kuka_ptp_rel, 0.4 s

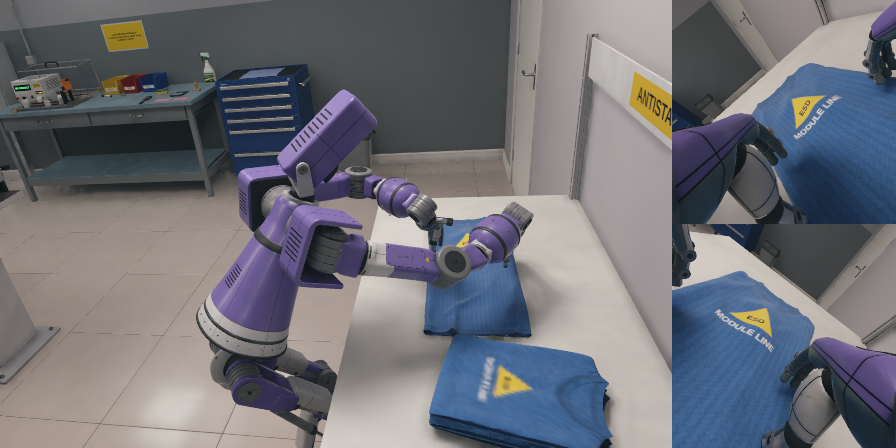R joints 95 22 -43 51 71 -70 -40, 688 -150 52, 0 0 -100, 61 80 0, 63, tips 15 8 124, 21 85 125, 4 86 125, -13 85 122. L joints 111 9 -90 95 49 -110 120, 527 -13 77, 0 0 -100, -76 -65 0, 62, tips 15 -8 124, 21 -86 125, 4 -85 125, -13 -86 121. Torso joints 367. Base. Camera -321 -1161 939, 36 81 -46, 88 -45 -11

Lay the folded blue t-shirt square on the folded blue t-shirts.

R: PTP_REL {A1 -0.40, A2 -0.19, A3 -0.05, A4 -0.50, A5 -0.01, A6 0.59, A7 -0.51}
R: GRIP(62.9)
L: PTP_REL {A1 1.50, A2 -5.22, A3 -5.03, A4 -7.88, A5 4.61, A6 1.66, A7 7.59}
L: GRIP(62.7)
